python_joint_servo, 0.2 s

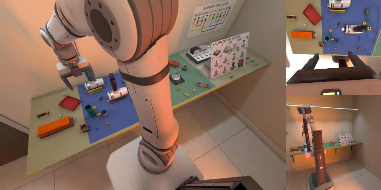R joints -20 8 110 1 62 17, 472 155 324, 0 2 -100, 4 -100 -2, 98. Torso joints 528. Base. Head -31 53. Camera -13 112 751, 52 -31 -80, -51 -86 0
arm.servo_j([-0.350, 0.146, 1.915, 0.020, 1.079, 0.298])
arm.gripper.move(0.098)
torso.move(0.528)
base.move(0.000, 0.000, 0.000)
head.move(-0.541, 0.926)

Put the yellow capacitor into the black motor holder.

arm.servo_j([-0.336, 0.173, 1.943, 0.086, 1.021, 0.092])
arm.gripper.move(0.058)
